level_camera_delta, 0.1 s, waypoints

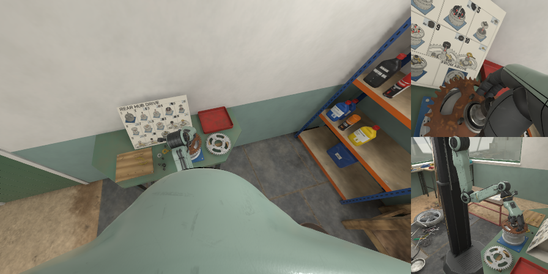R -110 752 435, 0 100 0, 23 0 97, 87, tips 20 3 149, 31 108 150, 8 109 150, -14 49 73. Base. Head -3 58. Camera 894, 0 85 53, 100 0 0

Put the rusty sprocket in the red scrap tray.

R500490500500498500473t501535498i499483500m500483498r500501498 B500500500 E501499
